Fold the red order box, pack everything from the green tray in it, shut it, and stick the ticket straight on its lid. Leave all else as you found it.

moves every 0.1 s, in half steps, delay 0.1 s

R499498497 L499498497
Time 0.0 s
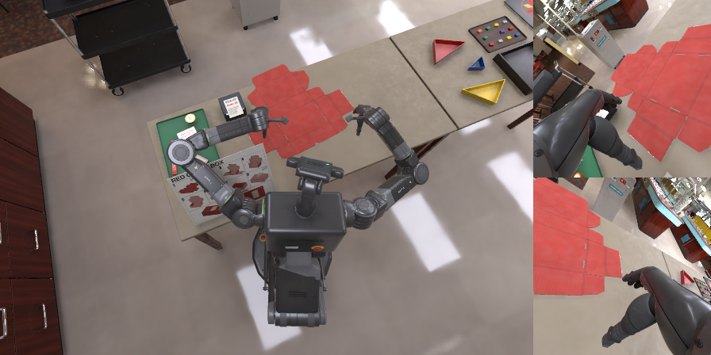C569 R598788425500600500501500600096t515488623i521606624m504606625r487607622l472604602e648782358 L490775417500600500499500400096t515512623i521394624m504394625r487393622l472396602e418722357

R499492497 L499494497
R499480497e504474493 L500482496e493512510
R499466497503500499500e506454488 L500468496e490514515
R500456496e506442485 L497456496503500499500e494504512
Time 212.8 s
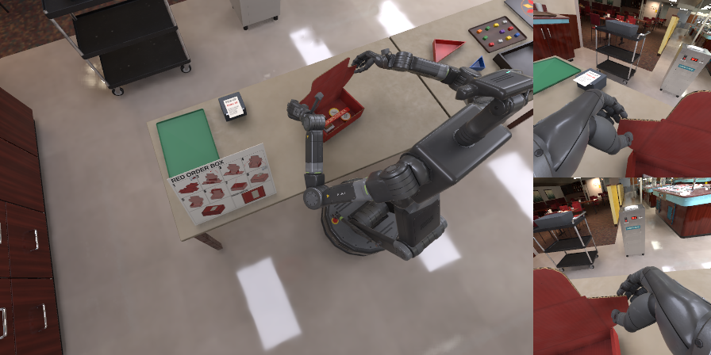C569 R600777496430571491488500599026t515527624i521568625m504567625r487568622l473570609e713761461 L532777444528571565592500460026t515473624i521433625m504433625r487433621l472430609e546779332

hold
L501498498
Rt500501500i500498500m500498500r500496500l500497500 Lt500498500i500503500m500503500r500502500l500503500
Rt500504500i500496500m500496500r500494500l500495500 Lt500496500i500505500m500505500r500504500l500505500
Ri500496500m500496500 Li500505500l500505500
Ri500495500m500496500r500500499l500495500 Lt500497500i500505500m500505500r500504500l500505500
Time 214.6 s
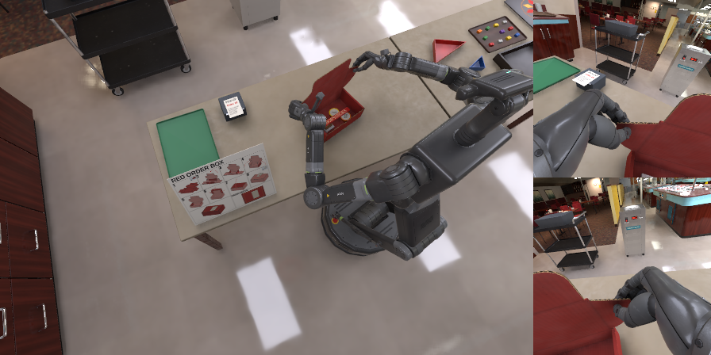C569 R600777496430571491488500599002t515537623i521552624m504557625r487565621l473553609e713761461 L532777444528571565592500460001t515464624i521450624m504445625r487446622l472449609e546779332

R512498477500520500500 L518498482500480500500
R513498466500528500500t500505499i499497499m500495499l500498500e487520491 L527498478500470500500r501504498e524522506
R509498460500534500500t501506498m500495498e473526491 L535498480501466498500r501504498
R502498456500538500500t502507498i499496498m500494497 L542498483501464498500
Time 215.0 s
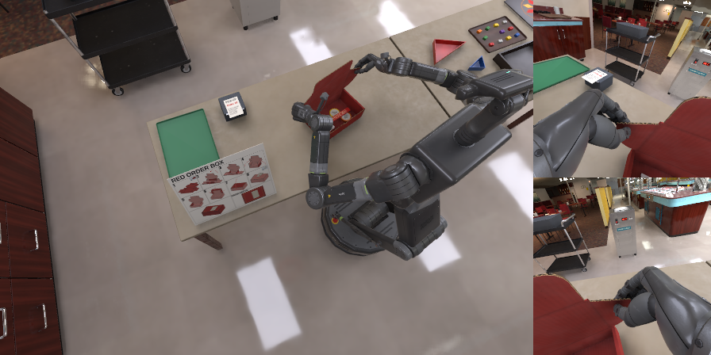C569 R603777491429571503504500600002t514538623i521551625m504557626r487565621l473551609e711765459 L536777441516571568597501476001t515463624i521450624m504445626r487445622l472450609e551783333

R495498453500538500500 L546498490501462498500
R487498451499538502500i500494498m500493497r501498500 L550496499500462500500
R480498451499538502500t503504499r501499500 L549498505500462500500t502492498i499506498m500505498
R475500456500536500500t503503499i500493497 L547498509501464498500t501494498i499508497r500501500
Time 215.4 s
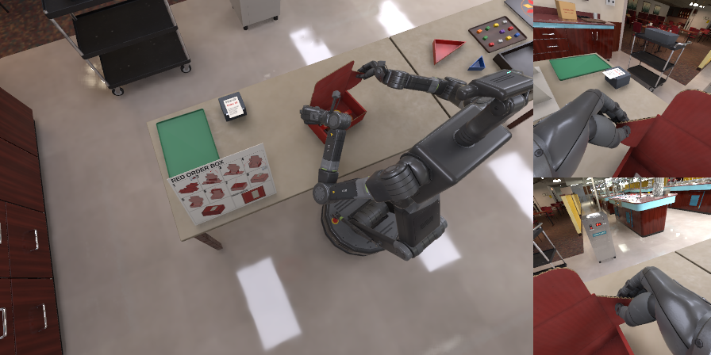C569 R603777484433571523532500595000t514540623i521553625m504556625r487564621l473551609e697773455 L544777439497571570600501504000t515460623i522447625m504446625r488449621l472450609e561789343

R474502459502534501500m501496498e415520481 L545500509503466499500
R481504459503526504500t502504499i499493497m501497499 L542506506504472502500i499507497m500500501r500499501
R490510459504518505500 L539510498504482505500m500501500
R505520460508510506500i499492497m500499500 L539520482508492506500t498493497e519514481
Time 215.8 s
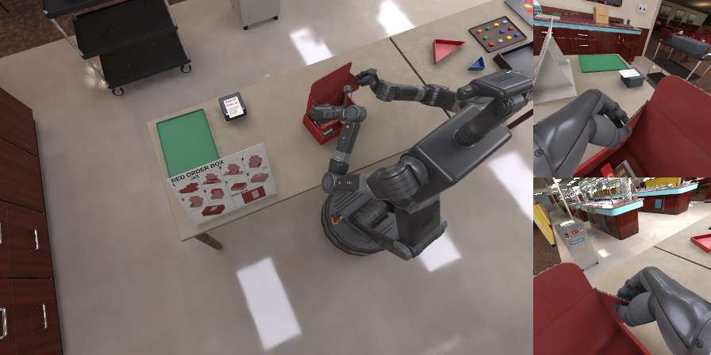C569 R599778476438569538552499585000t515539623i521553625m504554624r488564621l473551609e685778451 L551778440480569569596501527001t518462624i521445626m504449625r488448621l472450609e570791351

R515530458510502507500 L537530472510498507500e512518455
R523540460512500508500 L533540466512502508500e511522438
R523548464512500508500i500493497e542532467 L529546465512502508500e511520431
R521556468512498508500i500492497e545544447 L527552469512502508500
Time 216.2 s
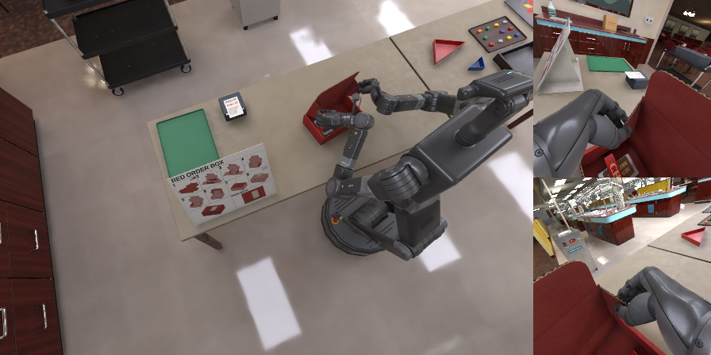C569 R604783468436561546555496583000t517538623i520553625m504553625r488564621l473551609e691783445 L557784433473562574595505530001t517462624i521444626m504450624r488448621l472450609e573795340

R519558472512498508500t498505498e549548435 L524556474512502508500t497494499i500510497m500499500r500501500
R517556475512498508500e544542437 L521556477510502507500t495495499i500511496
R513548480511498505500i499490496e536530447 L515548480508502506500t496496499i499512496
R506528488i499490496e521516468 L505524489504502505500t501495498i500504499l500501500
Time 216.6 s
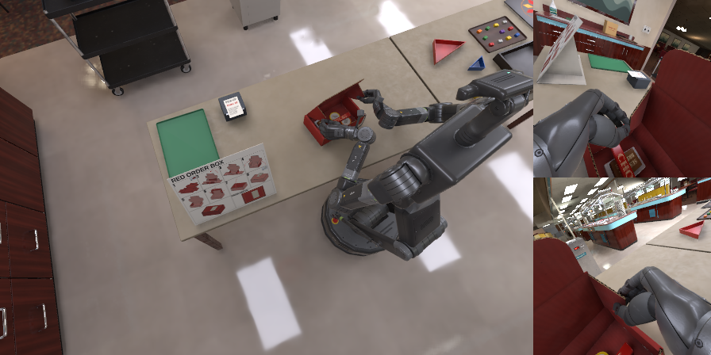C569 R608793464432553551555492583000t517539623i521554625m504554625r488564621l473551609e700791433 L562794428470554579595508530000t515459623i521449624m504449624r488449621l472450609e574797328

Rt498504499m500499499 Lt502493498i500504499m500501500l500497500
R498508499i499491497 Lr500501500
Rt497504499 L499500502500500500500t501493498
Li499505498m500501500l500499500
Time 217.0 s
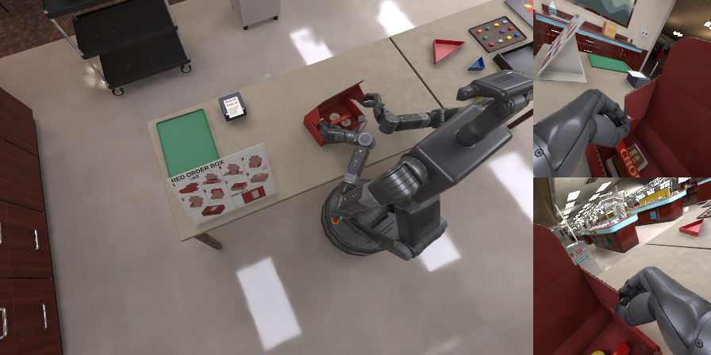C569 R608795463431551551555491583000t517538623i521553625m504553624r488564621l473551609e701792432 L562796427470552580595509530000t515458623i522449625m504449624r488449621l472447609e574797327

Rt498504499i499494497
Rt500501499i500498499 Lt501499499i499501499m500497500r499496500l500496501
Rt501500500i500501500m500501500l500501500 Lt500508501i500490501m500490501r499490500l499490501
Rt500498500i500501500m500502500r500502500l500502500 Lt500515502i500485501m500485501r500487500l500486500
Rt500498500i500501500m500503500r500503500l500503500 Lt500515502m500486501l500492499
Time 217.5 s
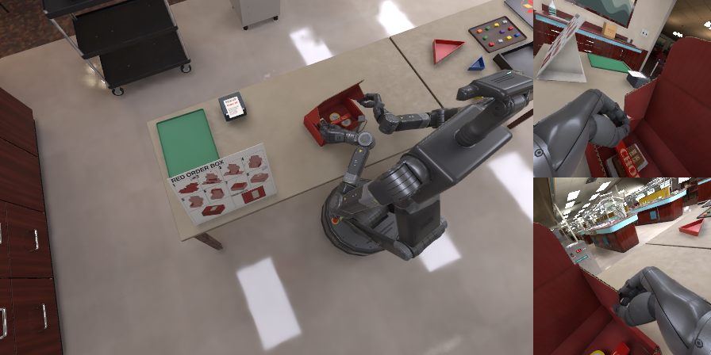C569 R608796462431552551555491583001t517537623i521555626m504553624r488564621l473551609e701792432 L562796427470552580595509530002t515461623i521444625m504444625r487444621l472441610e574797327

R498500499500500500500t500497500i500502499m500503500r500504500l500503500 Lt500510501i500492500m500492500r500491500l501494499
Rt499493500i500509500m500508501r500507500l500506500 Lr500494500l500495500
Rt499490501i500512500m500511501r500508500l500516500
Rt499493501r500505500 L500500500
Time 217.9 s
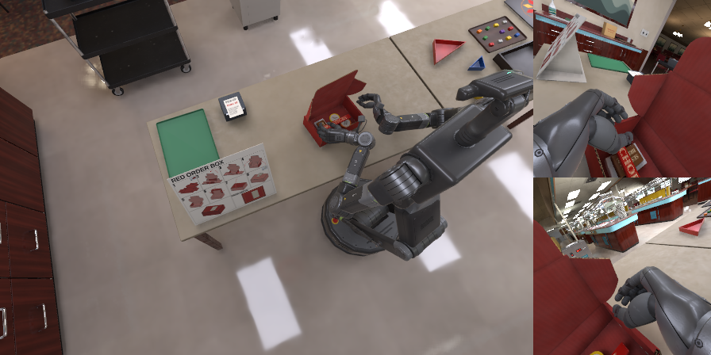C569 R608796462431552551555491583011t516533623i521559625m504559624r488570621l473556609e701792432 L562796427470552580595509530025t515473625i521433626m504433625r488433621l473432609e574797327

Rt499496501m500506501r500501500l499510500
Rr500497500l500504500
Rr500496500
R501498498m500501500r500496500l500501500 L497498496498502499500
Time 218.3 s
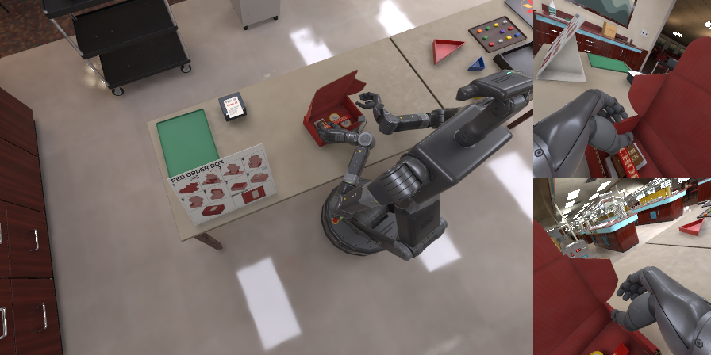C569 R608796462431552551555491583025t515527625i521567625m504567625r488572621l473569609e701792432 L562796427470552580595509530026t515474625i521433626m504433625r488432621l472430609e574797327

R512488490496500498500 L495486475493512496500
R525480477492500494500 L492474453488522492500
R529478461491500491500e508514471 L481474445487524491500
R527482451491500491500e503526445 L471482451486522493500
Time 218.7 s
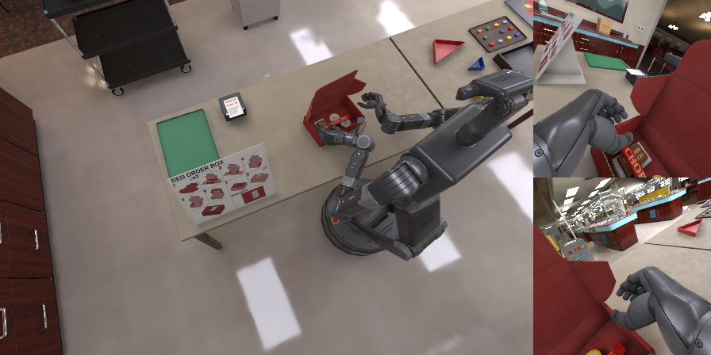C569 R612793459433556549555492583025t515527625i521567625m504567625r488569621l473570609e703793429 L561793421481558579598507519026t515474625i521433626m504433625r488432621l472430609e567793317

R523488456493500492500e500526439 L478492473491514495500
R517492466492500494500e499520445
R509496482e499512468
hold
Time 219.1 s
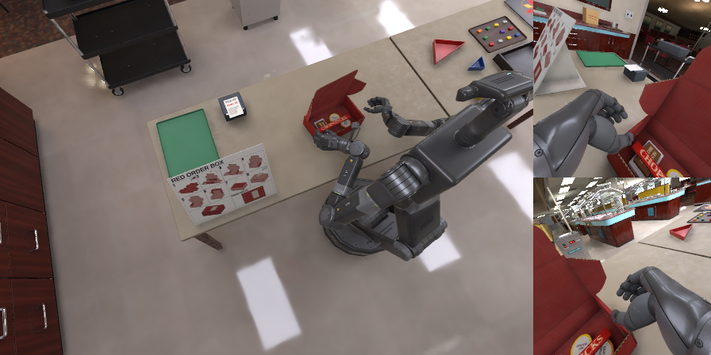C569 R616791450436562545554495584025t515527625i521567625m504567625r488568621l473570609e703798418 L558792416489562578599505510026t515474625i521433626m504433625r488432621l472430609e562790312

hold
L499498502
hold
hold
R499500502 L499500502
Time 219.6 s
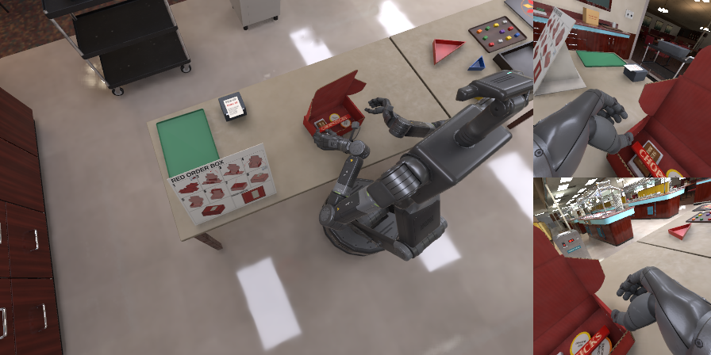C569 R617791450436562546554495584025t515527625i521567625m504567625r488568621l473570609e703798418 L558792416489562578599505511026t515474625i521433626m504433625r488432621l472430609e562790313

R498500504 L498500504
R498500504
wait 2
B500501499
B497509493
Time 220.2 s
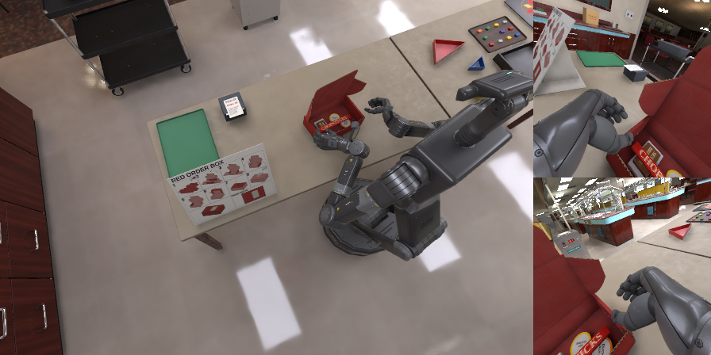C569 R616791450436562546554495584025t515527625i521567625m504567625r488568621l473570609e703798418 L558792416489562578599505511026t515474625i521433626m504433625r488432621l472430609e562790313

R499500502501500498500 B491522482
B486534473
B485539470
R496496491 B487535474
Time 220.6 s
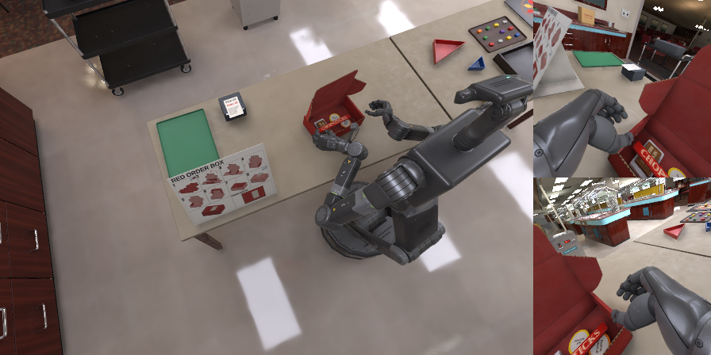C569 R616792443439562549559494580025t515527625i521567625m504567625r488568621l473570609e699798403 L555792412493562578600505505026t515474625i521433626m504433625r488432621l472430609e551790307

B491522483
hold
hold
L510498512499500502500
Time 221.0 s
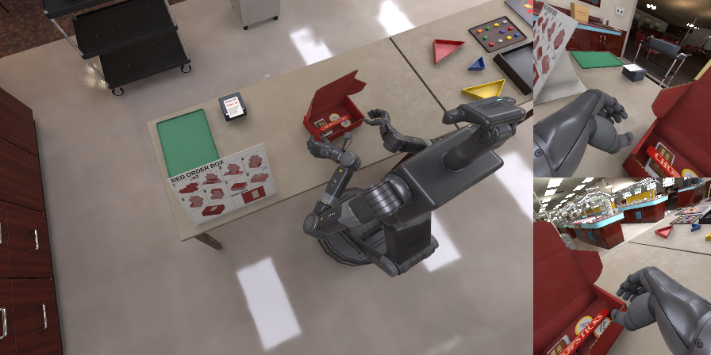C569 R614791436442562552563493578025t515527625i521567625m504567625r488568621l473570609e698798397 L552792408497562578600505500026t515474625i521433626m504433625r488432621l472430609e547791306

hold
hold
hold
hold
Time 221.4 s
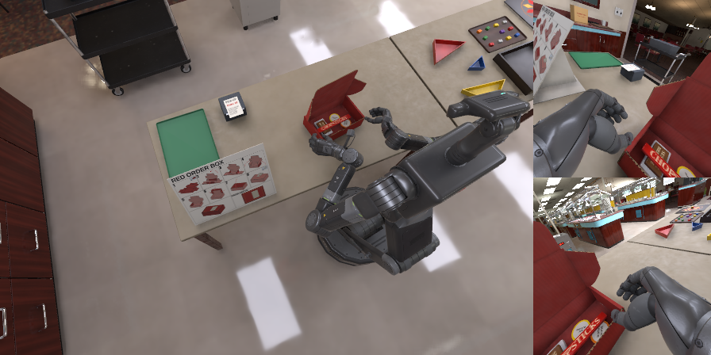C569 R615792437441562552562494578025t515527625i521567625m504567625r488568621l473570609e697798397 L553792409496562578600505501026t515474625i521433626m504433625r488432621l472430609e547790305

hold
hold
R510488541496486498500e528492507 L478478520496506500500
R521474578494472495500e559476535 L453454539492512498500
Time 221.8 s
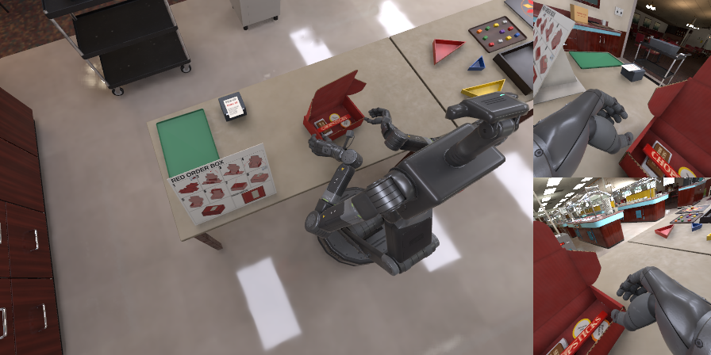C569 R615792437441562551561494579025t515527625i521567625m504567625r488568621l473570609e699797397 L553792409497562578600505500026t515474625i521433626m504433625r488432621l472430609e545789307

R528468595494464495500e575456563 L447444556488516496500
R527466600494462495500e581440578 L455448569488514496500
R527464601494466495500e575430577 L477464571494508499500
R521462599495472497500e557430568 L495480567497504501500
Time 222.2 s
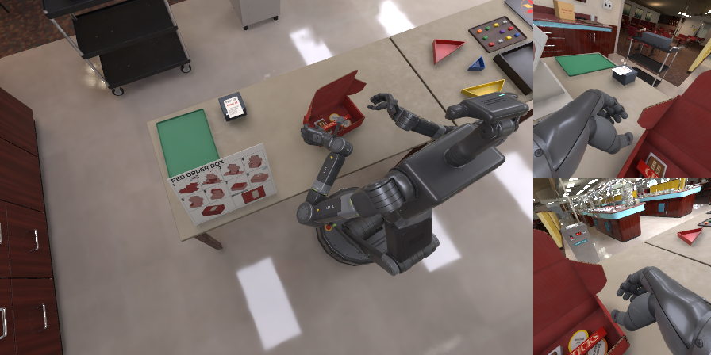C569 R620785456433567532539496592025t515527625i521567625m504567625r488568621l473570609e715786412 L543781421506568573599503490026t515474625i521433626m504433625r488432621l472430609e537784320

R484466579498484499500e500462556 L506490555
R446474553500494500500 L504492540
R432482528 L501496521
R443488514
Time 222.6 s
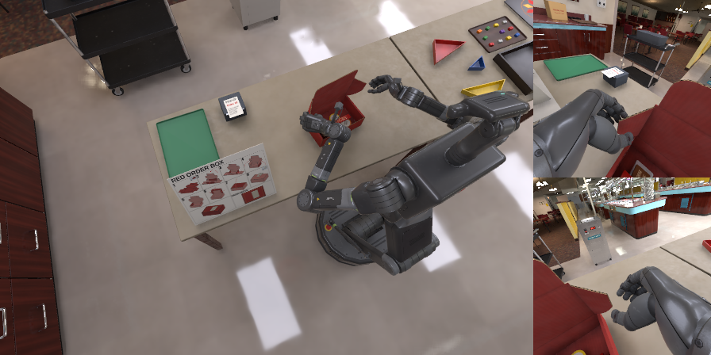C569 R614780471431568523530497596025t515527625i521567625m504567625r488568621l473570609e708782421 L544779432506569573599503489026t515474625i521433626m504433625r488432621l472430609e539784330

R470494502
hold
hold
R501498498
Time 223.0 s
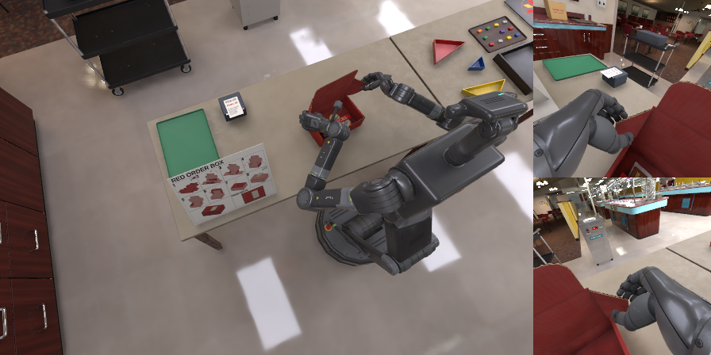C569 R608779472431568524530497595025t515527625i521567625m504567625r488568621l473570609e704782422 L543779432506568573599503489026t515474625i521433626m504433625r488432621l472430609e539784330

hold
hold
L499498497
R500498496 L500498496
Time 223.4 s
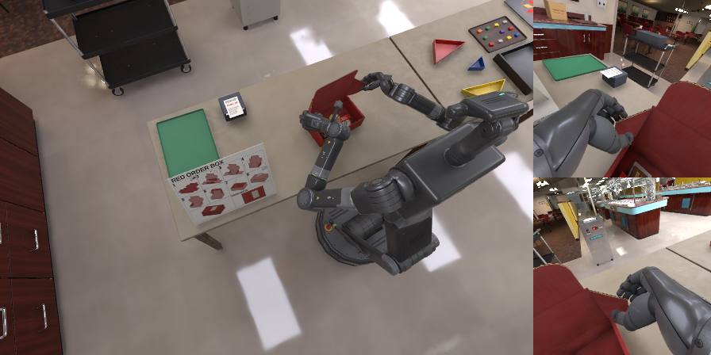C569 R608779472431568524530497595025t515527625i521567625m504567625r488568621l473570609e704782422 L544779432506568573599503489026t515474625i521433626m504433625r488432621l472430609e539784330

hold
R501498498
hold
hold
Rt500506500i500496500m500495500r500496500l500495500 Lt500493500i500506500m500505500r500505500l500505500
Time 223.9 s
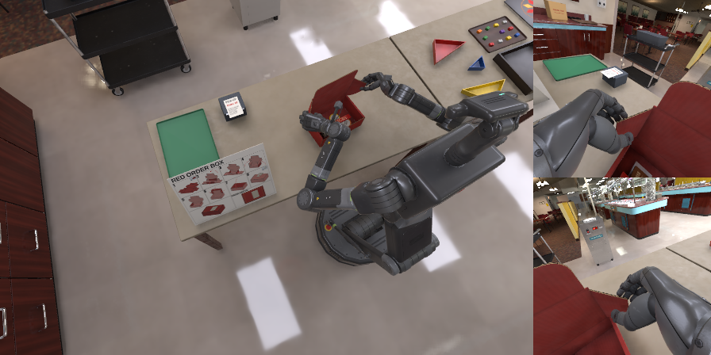C569 R608779472431568524530497595025t515527625i521567625m504567625r488568621l473570609e704783422 L544779432506568573599503489026t515474625i521433626m504433625r488432621l472430609e539784329

hold
Ri500496500m500495500l500495500 Lt500493500i500506500m500505500l500505500
Rt500505500i500496500m500495500r499496500l500495500 Lt500494500i500507500m500505500r500505500l500506500
Rt500505500i500496500m500495500r499496500l500495500 Lt500495500i500506500m500505500l500506500
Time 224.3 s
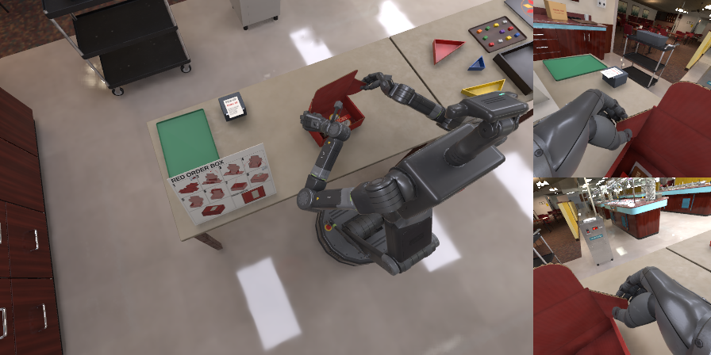C569 R608779472431568524530497595014t515533625i521562625m504562625r488564621l473564609e704783422 L543779432506568573599503489012t515466625i521440626m504439625r488437621l472436609e539784329

Rt500505500i500496500m500495500r500496500l500495500 Lt500495500m500505500r500505500l500506500
Rt500505500i500495500m500495500r500496500l500495500 Lt500495500i500500499m500505500r500505500l500506500
Rt500505500i500495500m500501500r500496500l500495500 Lt500495500m500505500r500505500l500506500
Rt500505500i500495500r500496500l500495500 Lt500495500m500505500r500505500l500506500
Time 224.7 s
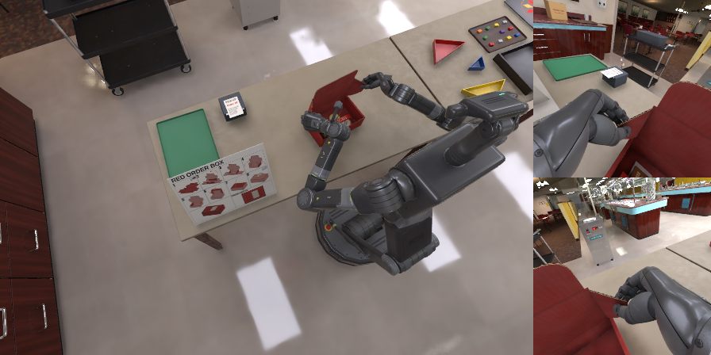C569 R608779472431568524530497595003t515539625i521557625m504557626r487559621l472558609e704783422 L543779432506568573599503489002t515461625i521443625m504444626r488444622l472444610e539784329

Rt500505500i500495500r500496500l500495500 Lt500496498i500503499m500501499r500506500
Rt500503499i500499500m500499500r500494500l500497500 Lt501488495i500507498m500502498
Rt501509496i500496498m500496499 Lt502481492i499510497m500504497
Rt501516493i499492496m500494498 Lt502480492i499510497m500506497
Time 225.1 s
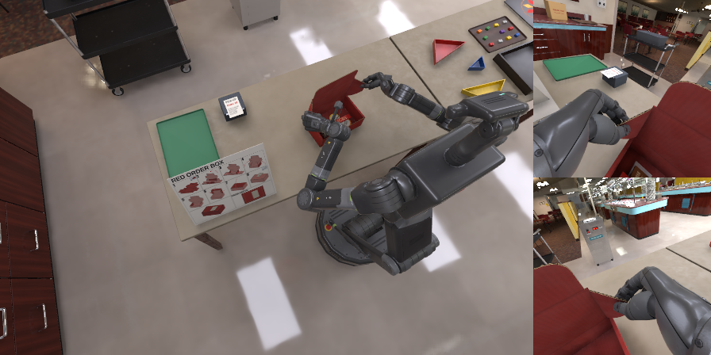C569 R608779472431568524530497595001t515541625i521555626m504558625r487554622l472553609e704783422 L544779432506568573599503489000t516458624i521444625m504444625r488449622l472447610e539784329

Rt502521491i499489495m500494497r501497499 Lt502482492r500503499
R497498492500506500500t502520492i499490496m500495498r501496498 L504498500500496500500
R494498481499518502500 L513498500501488498500r501504498
R488500471499526502500t502519492 L520500501501482498500r501503499
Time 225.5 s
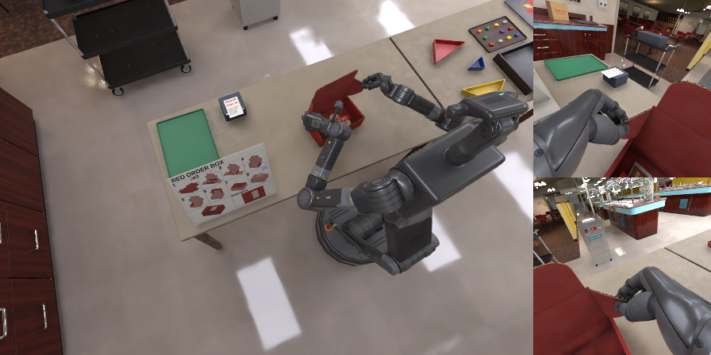C569 R608779470432568527535497594000t515543624i521555625m504557625r487554622l473553609e700784421 L545779432504568573600503493000t515458624i521445625m504445625r487450622l472448610e541785331

R481500468499532502500e431522485 L522500505501478498500
R475500469497534501500i499489495e419518487 L525498508500476500500
R469498473497536501500e411514486 L526498511500476500500
R467498476499530502500i499487495r501500500 L525498513499480497500t501482493i499511496r500499500
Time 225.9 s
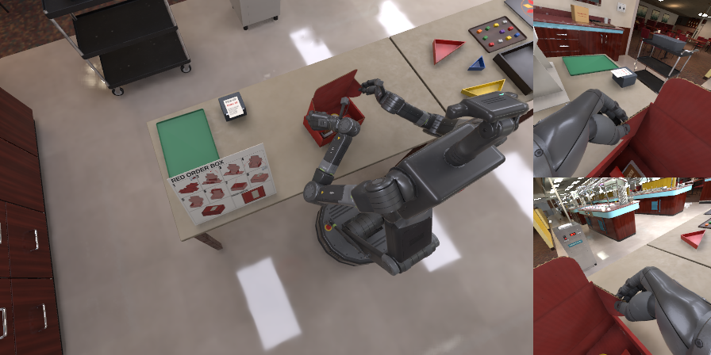C569 R604779465440568543557499582000t516543624i521557625m504556625r488551620l473553609e685788418 L549779434491568573599502510000t516458624i521444626m504446625r488452621l472448610e549787340

R467498481500520500500 L520498513499486497500
R475498487t501517493m501498499 L515500510500492500500
R486498493500502500500i500487495r499500500 L511500505t500483493i500513495m501503499r500501499
hold
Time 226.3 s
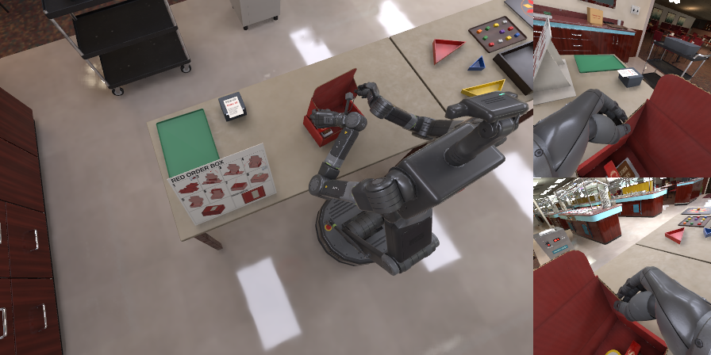C569 R600779463445568549565499576000t517543624i520558626m504555624r488551621l473553609e676789416 L551779436486568572598502518000t517458624i520443626m504447624r488451621l472448610e553788345

Rt499517493m500499500
hold
R499502493 L505504496
R503508486504498502500 L510510489504502502500t498483493i500513495
R507516477507498504500t497516493m500499499 L515518480507502504500
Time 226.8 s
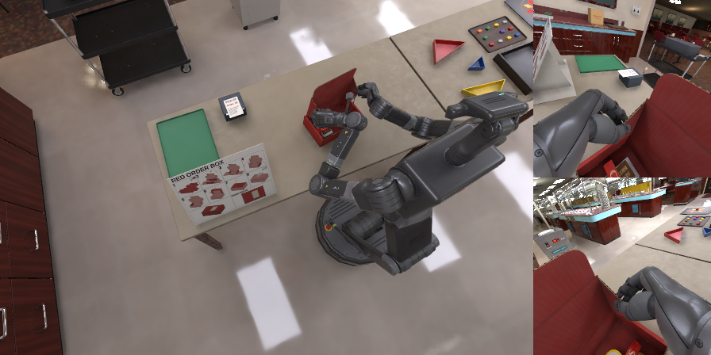C569 R600779463445568549565499576000t517544624i521559626m504555625r487551620l473553609e677789415 L552779435485568572598502518000t517458624i521443626m505446625r488452620l472448610e553788344

R513526471508498506500 L518528473509502505500e497514458
R516534468510498507500 L520534470511504505500
R517540466511498505500 L518540469511504505500
R516544468511498505500e549514476 L517544471511502505500
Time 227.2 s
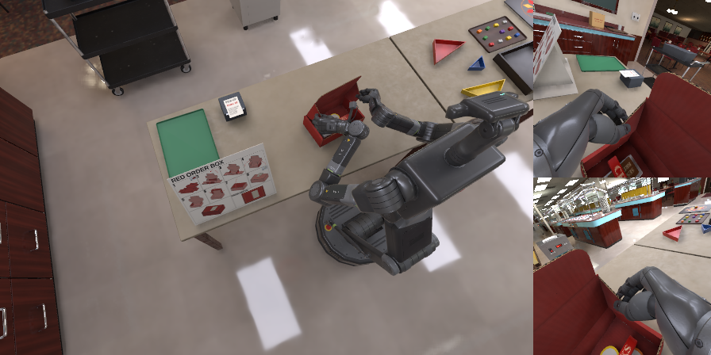C569 R603784457442561554566496575000t517543624i522558626m504555624r487551620l473553609e685793409 L555784429483561577598505518000t517458624i522443626m505447625r488452620l472448610e553791334

R514548473511496505500e547510479 L516548474511502505500
R511548479509496505500e543508477 L513548480509502505500
R509544482509498505500e535506480 L510544485506502505500
R505532489505498503500 L505532491504502505500t497482492m500501499
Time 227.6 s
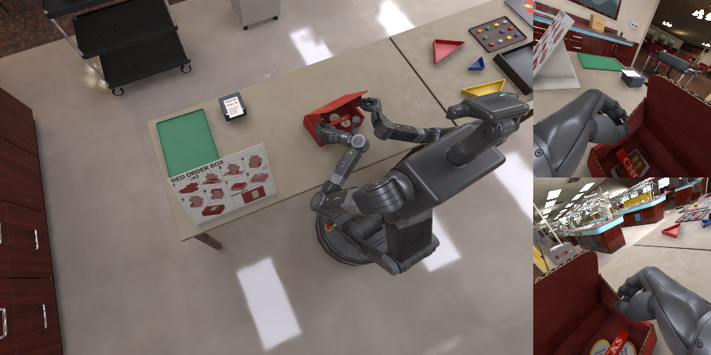C569 R607792452439554559566493575000t517543624i522558626m504555624r487551620l473553609e694795405 L558792424480553582598508518000t517458624i522443625m505447625r488452620l472448610e554794325

R500520496 L502520496502502501500
L501508503
hold
hold
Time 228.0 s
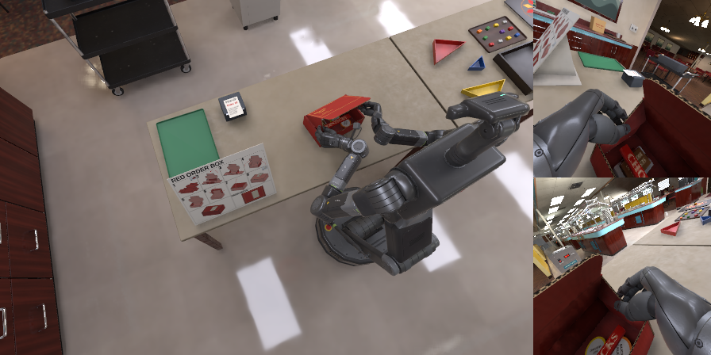C569 R608795451438552560566492575000t516543624i522558626m504555624r487551620l473553609e695795404 L558795422480551583598509519000t516458624i522443625m505446625r488452620l472448610e554794323

Lt499489496i499508497
Lt500497499i500502499m500501500
Lt500501500i500499500m500499500r500499500l500499500
Lt500501500i500499500m500498500r500498500l500498500
Rt498516493i499485495 Lt499502500i500498500m500497500r500497500l500497500
Lt499502500i500498500m500497500r500497500l500497500
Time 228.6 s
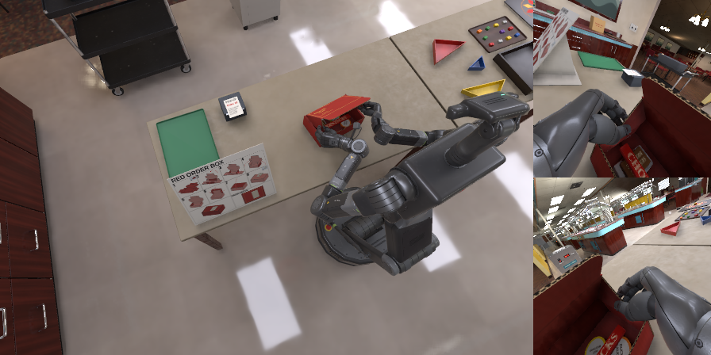C569 R608795451438552560566492575000t516543624i522558626m504555624r487551620l473553609e695795404 L558796423480552583598509518002t517460625i522440626m505445625r488450620l472446609e554794323

Lt499509500i500494500m500493501r500490501l500493500
Lm500495501
Li499496499m500496500r500491501l500494500
Li499498499r500495501l500495500
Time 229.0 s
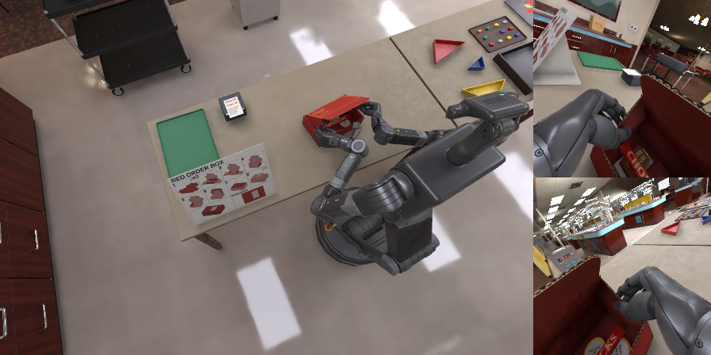C569 R608795451438552560566492575000t516543624i523558626m504556624r487551620l473553609e695795404 L558796423480552583598509518016t516467625i522434626m505438626r488441621l473440609e554794323

L499494493m499499500
Rm500499500 L500476469i499500500
L498460452495506497500i500502500e474490471
Ri498485494 L478452459480520494500t499500500i500503501e442470472
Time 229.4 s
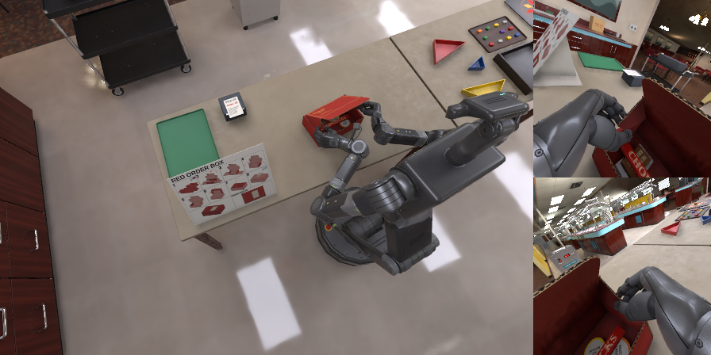C569 R607795451438552559566492575000t516543624i523558626m504556625r487551620l473553609e695795404 L559793419481553583598508517019t516469624i521433625m504437626r488438622l473436609e552793319

L459450479471536492500i501504500e418450480
L452452493465542489500e411438486
L451454504463544488500i500502500e414430496
L453458521463544488500e425430515
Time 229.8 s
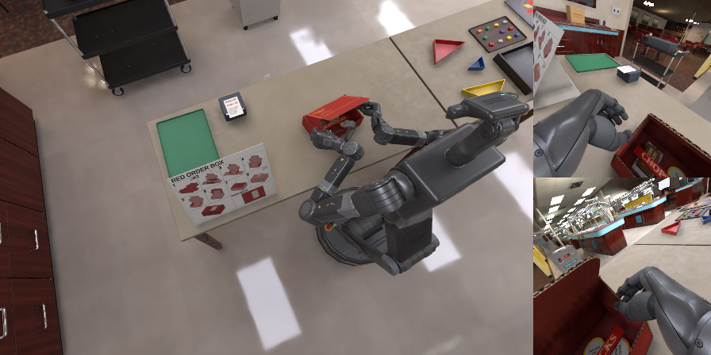C569 R607795451438552559566492575000t516543624i523557626m504555625r487551620l473553609e695795404 L551783414505570571600502491017t515469624i521437625m504437626r488438622l473435609e534781317

L461468536463544488500e441438535
L474480554462544487500e461448559
L487490565464542486500e477456576
L496498570464542486500
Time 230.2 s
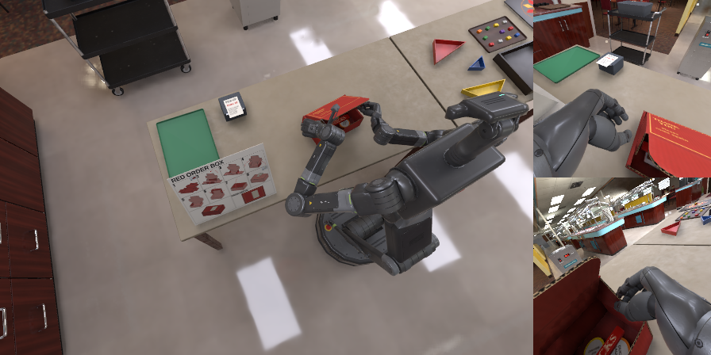C569 R607796451438552559566492575000t516543624i523557626m504555625r487551620l473553609e695795404 L545778422531584544591487461017t515469624i521437626m504437626r488438622l473435609e525769328

L498502569463544488500t500504500i500497500m500497500r500496500l500496500
L497502571463544488500t500509500i500491500m500491500r500491500l500491500
L499504572463544488500t500514500i500486500m500488500r500485500l500486500
Rm500501500 L505506570465542489500t500517500i500483500m500484500l500483500
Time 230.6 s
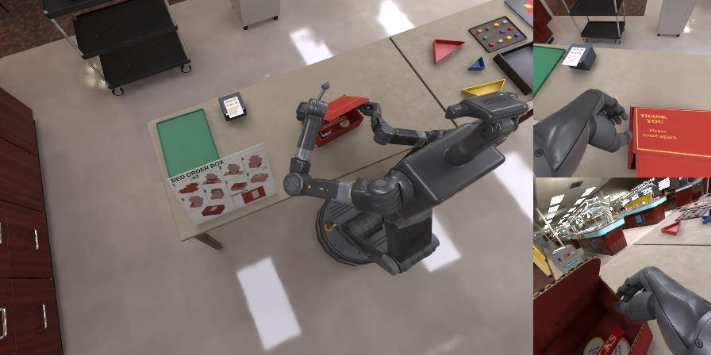C569 R607796451438552559566492575000t516543624i523557626m504555625r487551620l473553609e695795404 L545779435548587508573465441027t515474625i521432626m504432626r488432622l473430610e526760349

L506508566467542490500t500518500i500482500m500482500r500486500l500485500
L514514557469538491500t500519500i500482500m500481500r500485500l500483497
Rt498516493m500496498 L521520551471536492500r500485500
L536534548474530493500r500489500
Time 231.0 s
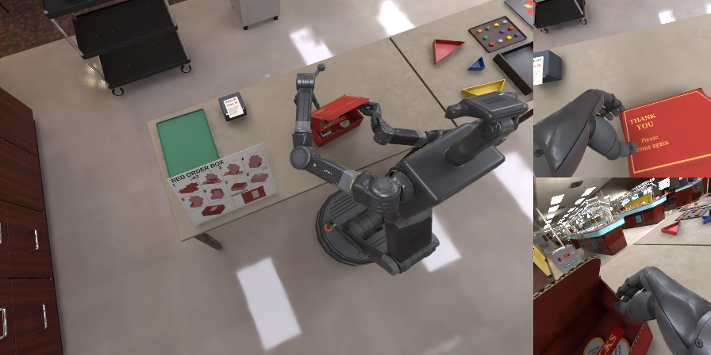C569 R607796451438552559566492575000t516543624i523557626m504556625r487551620l473553609e695795404 L547781447553580471549444433071t515496625i521410626m503410626r488413622l472409608e536748371

L554546548482522495500
Rt498517493i497484494m500498500 L561554543490512497500
L557556534
L540550518
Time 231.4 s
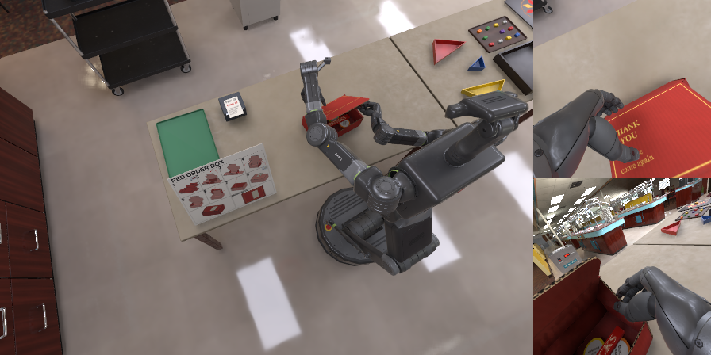C569 R607796451438552559565492575000t516542624i521556625m504554624r487551620l473553609e695795404 L558791457550573454536434435079t515501625i521406626m503406626r488406622l473405607e553742385

L524542506
L512526499
hold
L501500498
